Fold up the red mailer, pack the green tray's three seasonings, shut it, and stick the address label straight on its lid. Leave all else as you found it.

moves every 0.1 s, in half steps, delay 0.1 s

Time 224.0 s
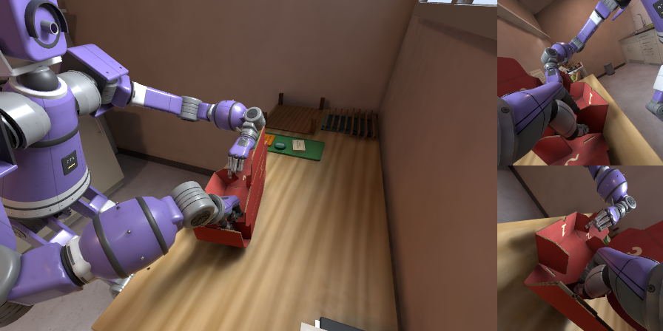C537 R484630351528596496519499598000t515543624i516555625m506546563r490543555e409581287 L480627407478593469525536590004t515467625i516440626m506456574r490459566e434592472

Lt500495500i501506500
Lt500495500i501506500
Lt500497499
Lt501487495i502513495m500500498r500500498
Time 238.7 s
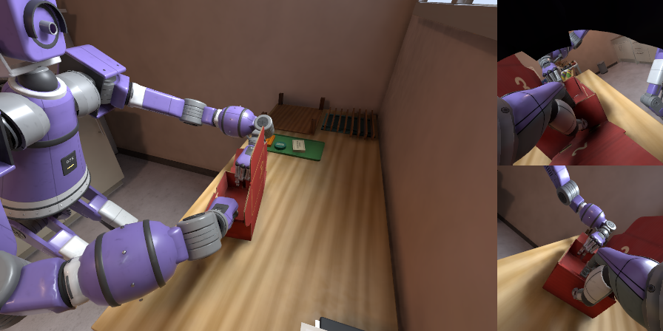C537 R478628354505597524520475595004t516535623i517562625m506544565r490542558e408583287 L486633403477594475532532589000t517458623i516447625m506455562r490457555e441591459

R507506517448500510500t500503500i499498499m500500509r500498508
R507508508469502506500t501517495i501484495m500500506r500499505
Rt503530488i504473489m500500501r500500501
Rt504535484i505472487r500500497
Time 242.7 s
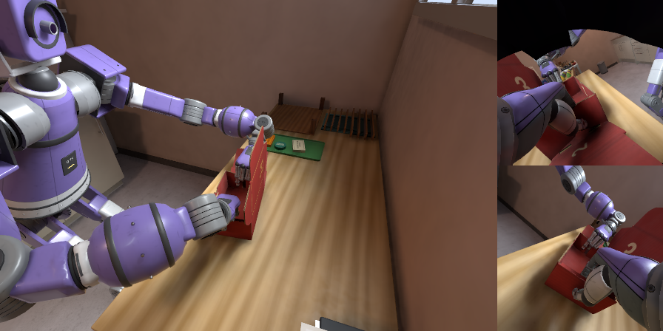C537 R479628353503599514520486597003t516535623i517559624m507546562r490543556e412578289 L486633403477594475532532589000t516458623i516447625m506455562r490457556e441591459

R501462502t500487501i500512501m500499505r500498504
R497444506t500481502i499518502m500498507r500497506 Lt502476488i505527486
R503448530492504502500t500479501i499520501m500499508r500498508 Lt501489496i502513495
R517466564484510504500i499513501m500499507e541460533 Lt500501500i500499500
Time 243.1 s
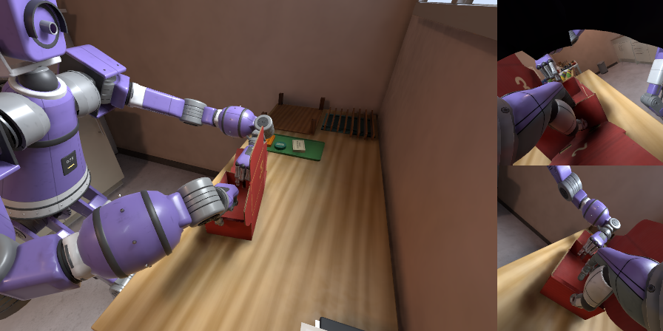C537 R478618354503599513521487597024t516521624i516574625m507544568r490540561e412575287 L486633403477594475532532589000t516459623i517447625m506455562r490457556e441591459

R524502578482512505500t499492500r500500504e550472550
R522538565484510504500i499502500e542496552 Lt500499500i500501500
R516568541490506503500m500500501e524518539 L497500504t501500500i500501500
R508584519 L497466504t501502500i500499500
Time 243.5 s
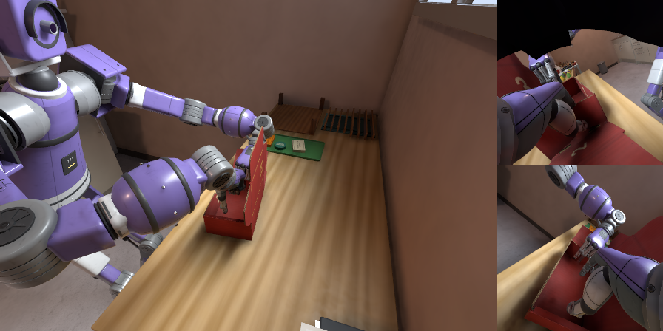C537 R482620369500600501528499596039t515509624i515584626m507543573r490540566e421570296 L486633403477594475532532589000t516460624i516444626m506455562r490457555e441591459

R502580504 L502428508502498504500t500509500i499492499m500501503r500501502
R497566499 L504402520502494499500t499517500i499484498m500501504r500501505
R497546499 L509420550506482494500t499519500i499481499m500501508r500501506
R500532500 L519452581509470488500i499486500m500500505r500501505e469474581
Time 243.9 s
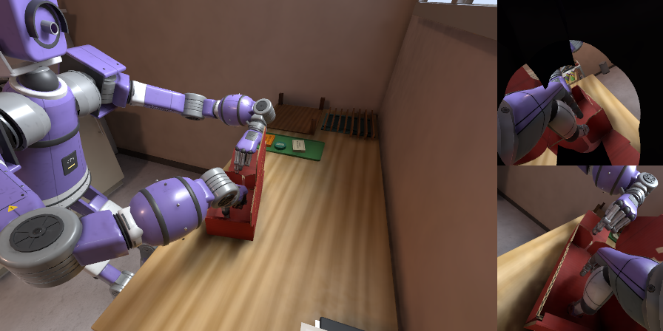C537 R482636370500600500528500596040t515509624i515584625m507543574r490540566e421577300 L487617407478594476528530591012t516472624i515434624m506456566r490458559e441587464

R500524500 L524470603511464483500t500507501i500493501m500500506r500501505e459474591
R499526498 L524478607511462483500m500500504r500501504
R498528496i500502500 L525488605502468487500m500500504
R498530496t500503500 L526500606491478491500
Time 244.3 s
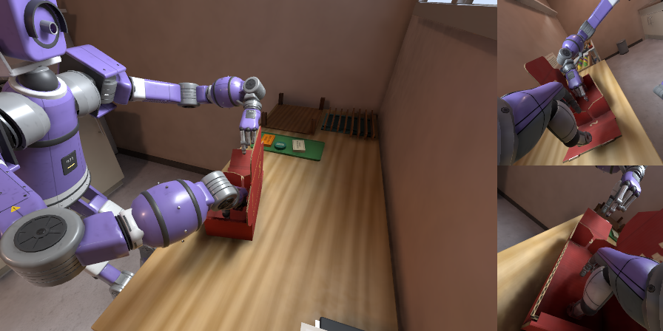C537 R483637370501600501529499596041t515507624i515583625m507543574r490540566e421579301 L492611429495598480506521598027t515483625i515424625m506456573r490460565e433581482

L526524602479488495500m500500501r500500501
Rt500504501i500503501 L522550590467494498500
L512566539463498500500
Rt499505501 L499566478468500499500
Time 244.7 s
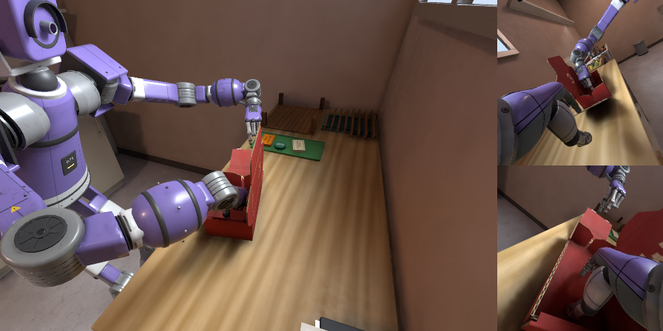C537 R483637370501600501529499596041t516507624i515582625m507543574r490540566e421579301 L497617448501592461498539592027t515483625i515424625m506456574r490460566e428583487

Rt499506500i499505500 L491538441479502500500
L488502429t500501500i500499500e482518505
Rt499506500i499505500 L491478434500504500500t500503500i500497500e491500509
Rt499506500 L492470447501508502500t500501500i500499500e504496498
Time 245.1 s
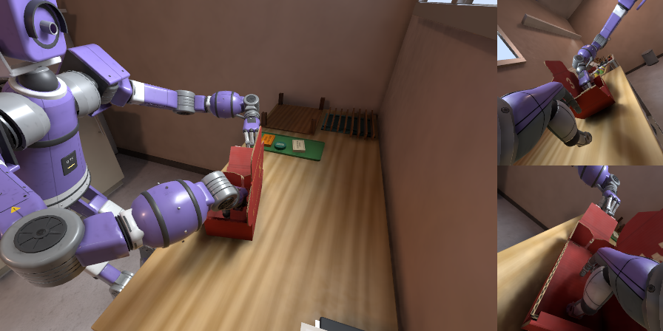C537 R483637370501600501529499596041t515508624i515583625m507543574r490540566e421579301 L494622436501587450499550587028t515483625i515423625m506456574r490460566e426590484

Rt499506500 L496468452500510500500t500502500i500498500e512496489
Ri500505500 L498472451500512500500e516496484
Rt499507500 L497478449500512500500
L496484447498512501500
